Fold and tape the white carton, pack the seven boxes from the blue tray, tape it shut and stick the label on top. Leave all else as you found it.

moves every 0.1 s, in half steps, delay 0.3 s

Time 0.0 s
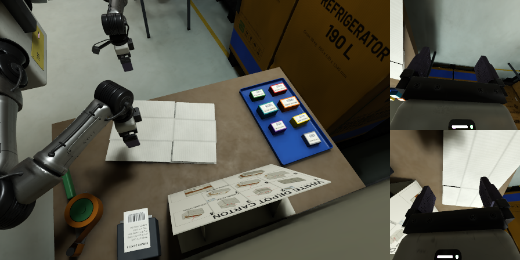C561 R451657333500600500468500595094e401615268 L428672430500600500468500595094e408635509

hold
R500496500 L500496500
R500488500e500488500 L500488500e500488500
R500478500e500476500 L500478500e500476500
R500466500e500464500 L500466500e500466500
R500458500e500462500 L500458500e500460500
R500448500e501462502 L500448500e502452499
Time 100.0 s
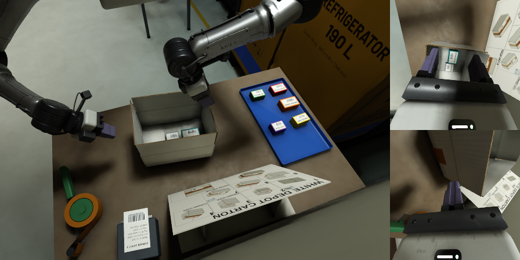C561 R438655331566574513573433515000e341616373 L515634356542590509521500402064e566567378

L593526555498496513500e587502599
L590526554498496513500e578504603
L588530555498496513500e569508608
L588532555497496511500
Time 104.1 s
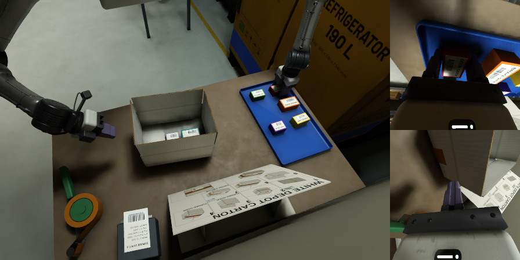C561 R438655331566574513573433515000e341616373 L605696413497600499533500406052e608582461

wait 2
L496454497
L489408492
L478390485
L460398476
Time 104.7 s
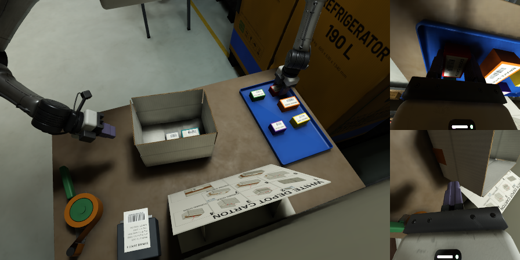C561 R438655331566574513573433515000e341616373 L605696413497600499533500406043e608582461

L440412464501502502500
L426424456500504500500
L418438449500504500500
L412448445e506496452
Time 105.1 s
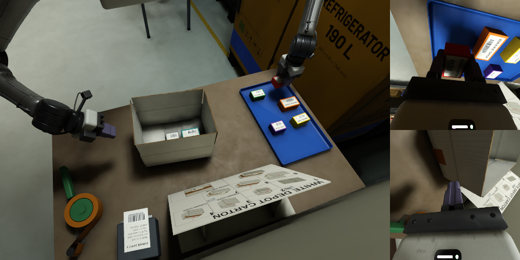C561 R438655331566574513573433515000e341616373 L602678411497600499533500406043e608575471

L412454445501504502500e505494438
L412452445
L412454445501504502500
L409454444
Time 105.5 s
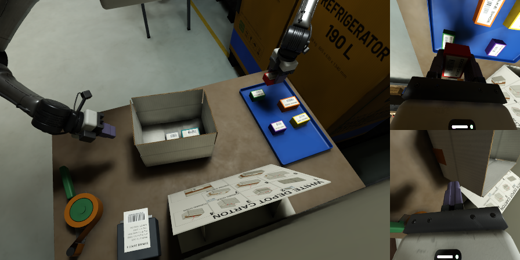C561 R438655331566574513573433515000e341616373 L587663402498600499531500405043e609573467

L409454444498504501500
L410454446
L408460447500504500500e479494398
L404466447e473490390
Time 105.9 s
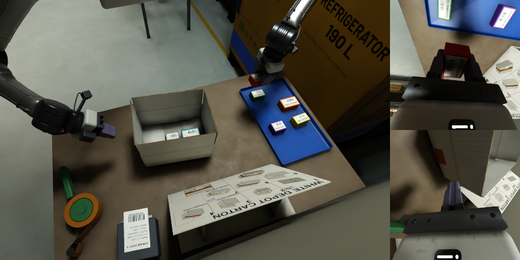C561 R438655331566574513573433515000e341616373 L568653390497600499529500404043e609573451

L401470447500504500500
L400476449
L398482450501504502500
L398488453
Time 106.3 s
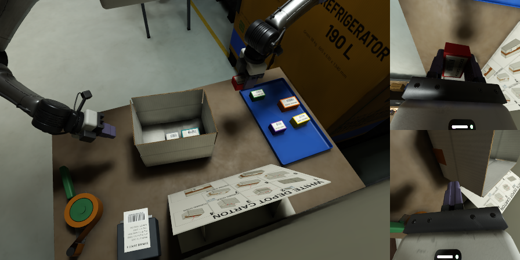C561 R438655331566574513573433515000e341616373 L549644379497600499526500404043e605572430

L396494454500504500500
L394500455e426506404
L395504457498504501500e421510413
L395504457e419510421
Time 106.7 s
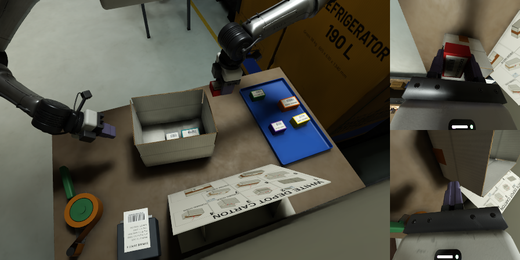C561 R438655331566574513573433515000e341616373 L525640367497600500524500403043e595573408

L394504459500504500500e413514426
L393504457500504500500e407514432
L395504457e407512441
L395506457498502501500e401512447
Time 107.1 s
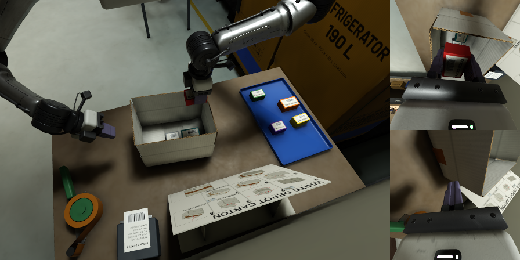C561 R438655331566574513573433515000e341616373 L503640357497600499522500402043e578575388

L396506458e400510454
L401504460498502501500
L437502475
L476500490
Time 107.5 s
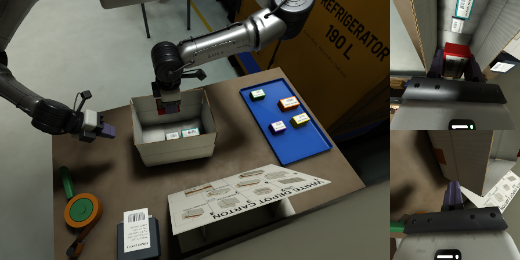C561 R438655331566574513573433515000e341616373 L481641348497600500520500402043e558578375

hold
hold
L502500499
hold
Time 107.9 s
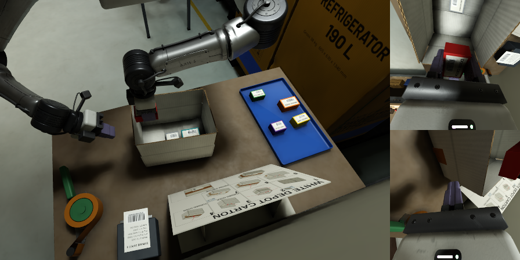C561 R437655331566574513573433515000e341616373 L467642342497600499519500402043e544580370

L502520499
L500558500
L498586501
L498594501
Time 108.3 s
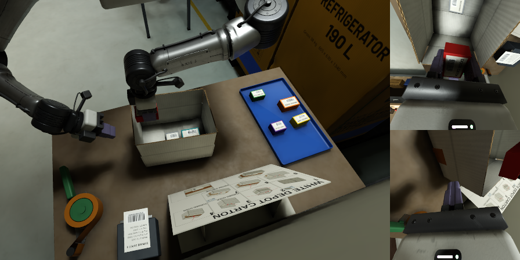C561 R437655331566574513573433515000e341616373 L467642342497600499519499402043e545580370

L502594499e484550509
L502594499e482548509
L500592500
L499594503
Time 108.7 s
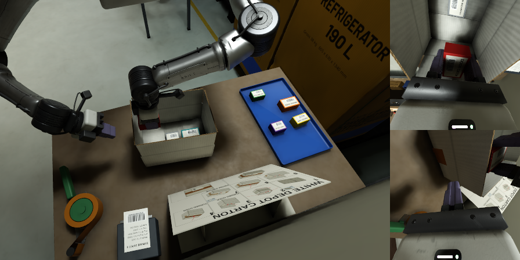C561 R437655331566574513573433515000e341616373 L467657342497600499519500402043e542589371

L501594502
L500592500
L500580500
L500560500e479530511
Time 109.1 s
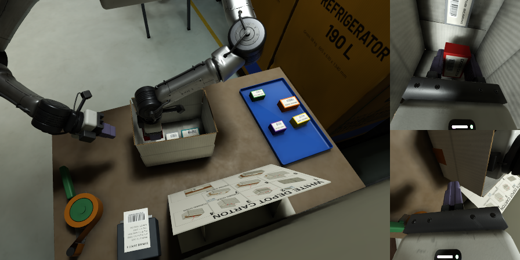C561 R438655331566574513573433515000e341616373 L468677342497600499519500402043e538600374

L502534499500500500514
hold
L502508499
hold
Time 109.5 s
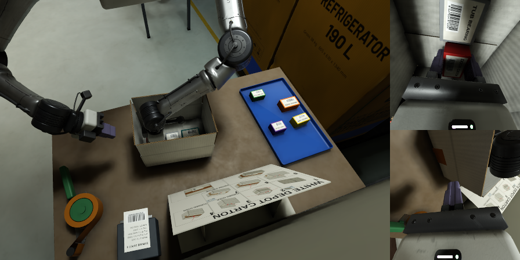C561 R437655331566574513573433515000e341616373 L467694342497600499519500402043e533610377

hold
hold
hold
hold
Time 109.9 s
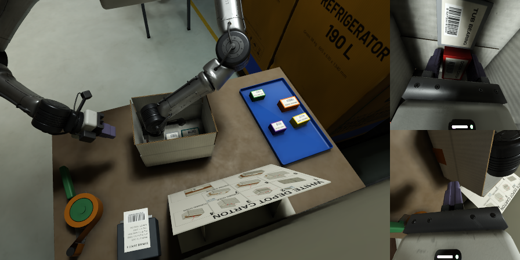C561 R438655331566574513573433515000e341616373 L468695342497600500519500402054e532611377

hold
L500452500
L500406500
L501382497e534430475
L500384500
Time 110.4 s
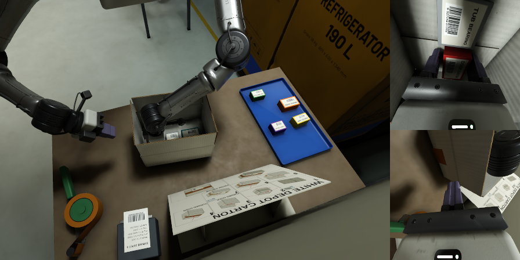C561 R438655331566574513573433515000e341616373 L468695342497600499519500402057e532610377

L498384501
L498384501
L500384500e519430485
L503386501
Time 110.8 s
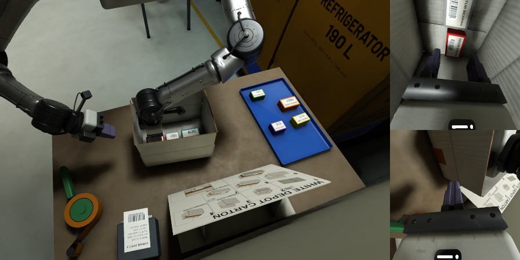C561 R438655331566574513573433515000e341616373 L468674342497600499519499402057e539598373

L517388502
L539400504
L570428508
L596458510500498500500
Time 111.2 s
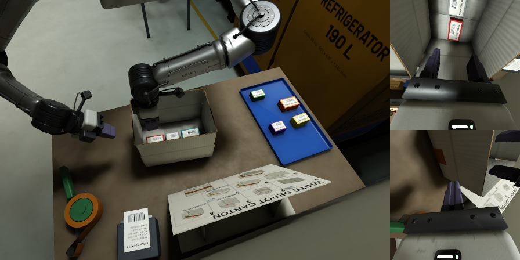C561 R438655331566574513573433515000e341616373 L468650342497600499519499402057e544584370

L612488510e594480545
L614504509502496499500
L614512509502496499500
L612512510500496500511
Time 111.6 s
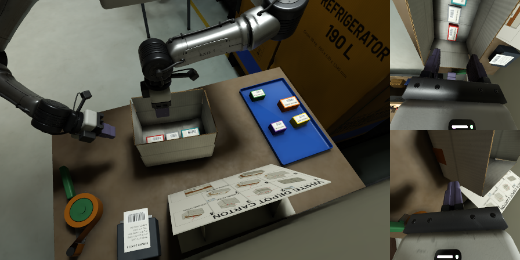C561 R437655331566574513573433515000e341616373 L481634344497600499520499402057e557575374

L615514511500496500500
L615514511500494500500e573494568
L615514511
L615512511502496499500
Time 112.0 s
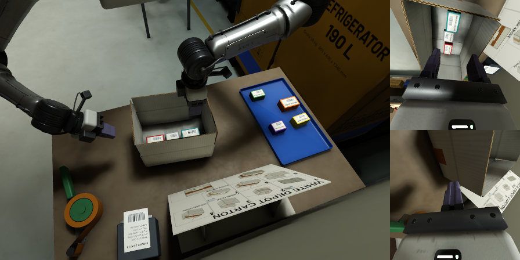C561 R437655331566574513573433515000e341616373 L505635346497600499522499402057e576574386

L613514512502496499500
L612518515500494500500
L611522517
L611526520499496498500e540496570
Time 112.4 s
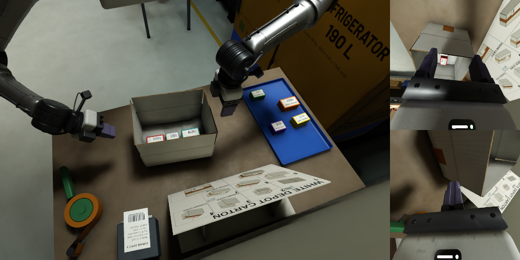C561 R438655331566574513573433515000e341616373 L529638348496600499525500403068e590573401

L608528524499496498500
L606530525500494500500
L605534527
L607534526500496500500
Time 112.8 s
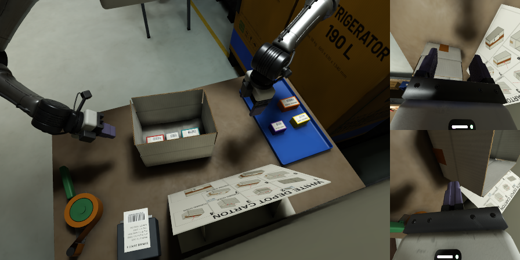C561 R438655331566574513573433515000e341616373 L549642352496600499528500404068e600574417

L608534528499496498500
L606534529499494498500e513502545
L606534529502494499500e510498540
L607532526500496500500
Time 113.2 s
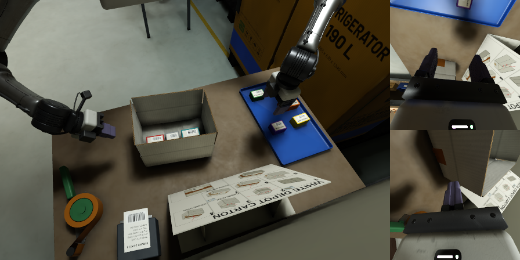C561 R438655331566574513573433515000e341616373 L574649358496600499531500405068e605575430

L605536526500496500500
L603540527499496498500
L592554523499496498500
L579572521500496500500
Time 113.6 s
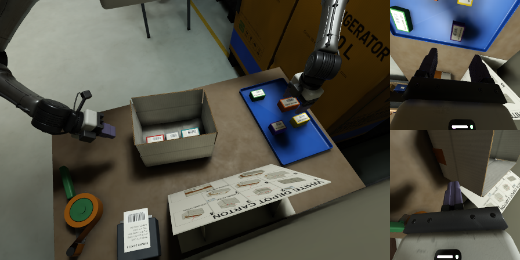C561 R438655331566574513573433515000e341616373 L597656364496600499534500406068e607576438

L553594515500496500500
L527598508e483546464
L508568502
hold
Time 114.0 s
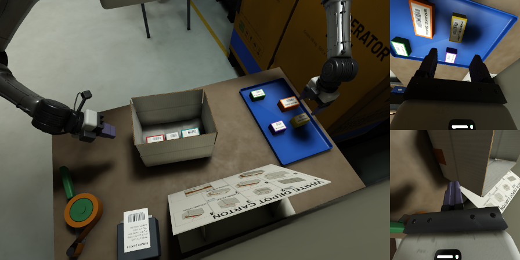C561 R438655331566574513573433515000e341616373 L615666369497600499537500407068e607581440

hold
hold
L499534498
L499564498
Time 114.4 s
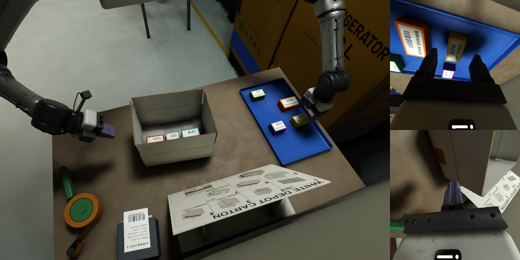C561 R437655331566574513573433515000e341616373 L620682371496600499538500408068e604588435

L496564500
L497542499
L502520499
hold
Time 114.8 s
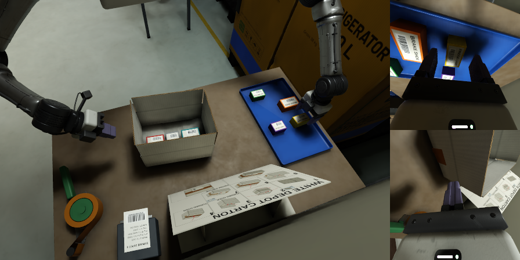C561 R438655331566574513573433515000e341616373 L621688370496600499538500408068e602592433

hold
L499500503500500500460
L501500502500500500460
L500500500500500500460
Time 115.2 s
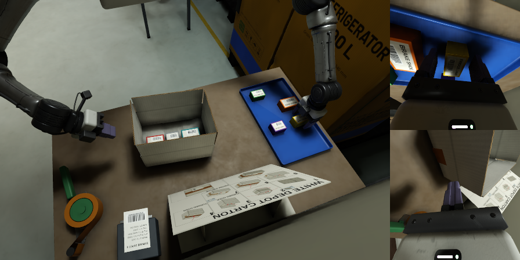C561 R438655331566574513573433515000e341616373 L620694370496600498538500408068e600596431

hold
L500500500500500500466
L500500500
hold
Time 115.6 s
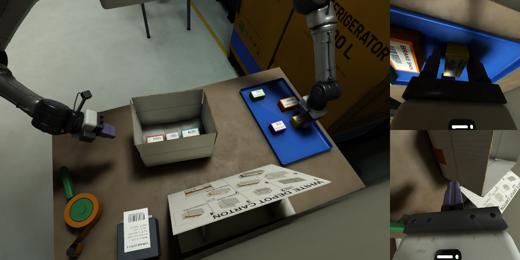C561 R438655331566574513573433515000e341616373 L620694370497600498538500408054e600596431

hold
hold
hold
L495454498
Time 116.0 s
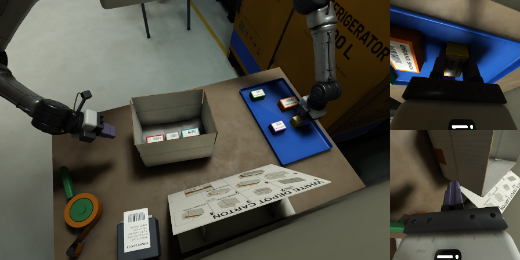C561 R438655331566574513573433515000e341616373 L620693370497600498538500408036e600596431

L487408498
L476388493e531428536
L457396487500502500500e521438527
L431410482e514454517
L416424479501504502500e508462507
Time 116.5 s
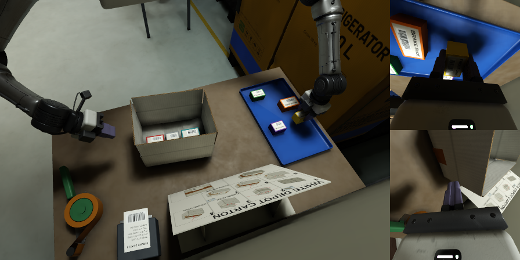C561 R438655331566574513573433515000e341616373 L619682370497600498538499408036e603590435

L405438476501504502500
L403446475501504502500
L397450473501504502500
L397452473500506500500
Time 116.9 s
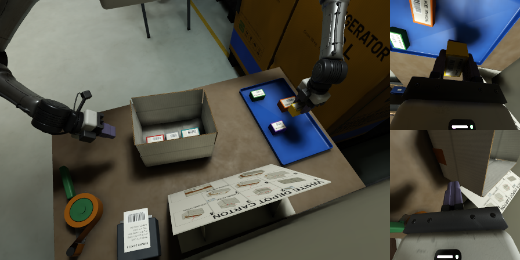C561 R437655331566574513573433515000e341616373 L604664366497600498536499407036e607579439

L397454473
L399454473500504500500e487486455
L397454473501504502500e483484448
L397456473501506502500e480484442
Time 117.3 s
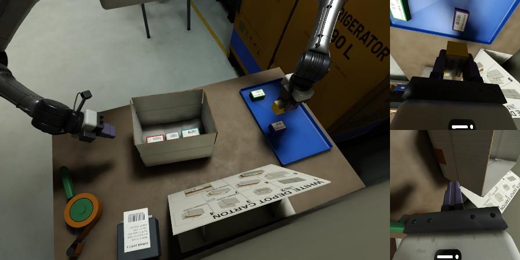C561 R438655331566574513573433515000e341616373 L583653361497600498533499406036e606576435

L395460477e477492440
L393464478500504500500e473490437
L391470479500504500500
L389478480500506500500
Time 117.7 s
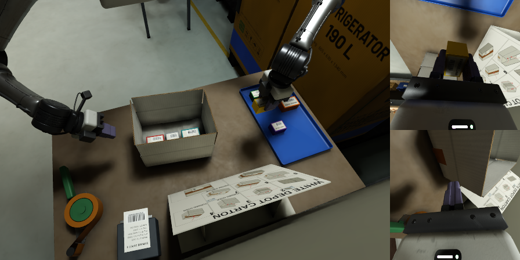C561 R438655331566574513573433515000e341616373 L564645355497600499530500405036e603573424

L389484483
L388490485501504502500
L386496486501504502500e441502425
L386500486500506500500
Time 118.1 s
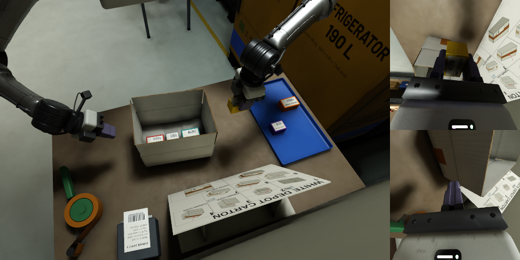C561 R438655331566574513573433515000e341616373 L539638350497600499527499404036e596572410

L387502488
L388504490500504500500
L385506489500504500500
L385506489501504502500e416510441
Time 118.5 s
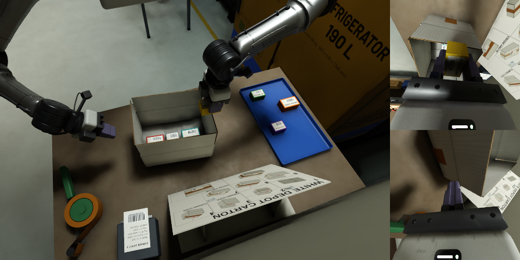C561 R438655331566574513573433515000e341616373 L518637348497600499524500403036e584573394

L385506489499504503500e412508445
L388504490498504501500e407506450
L386504491500504500500
L393504491
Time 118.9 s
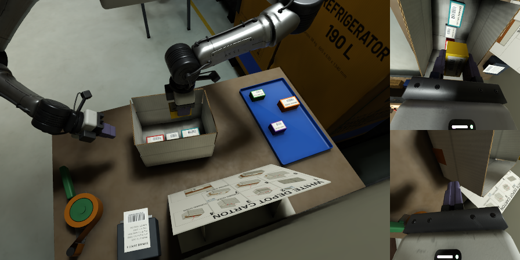C561 R438655331566574513573433515000e341616373 L491639345497600500521500402036e567576380

L431502494
hold
L502500499
hold
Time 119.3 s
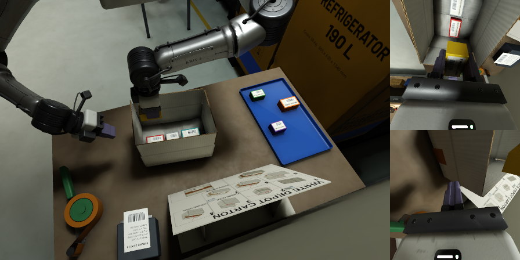C561 R437655331566574513573433515000e341616373 L468640342497600500519500402036e547578370

hold
hold
L500540500
L500582500
